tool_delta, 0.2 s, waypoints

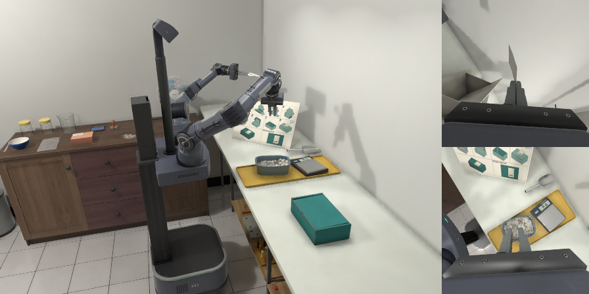R 245 599 1663, 9 94 33, 97 0 -26, 12. L 158 547 2361, 90 9 -42, 8 -100 -4, 0. Base. Camera 935, -2 43 90, 100 4 0

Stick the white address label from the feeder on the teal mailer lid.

R500499500 L500500499 B488445510
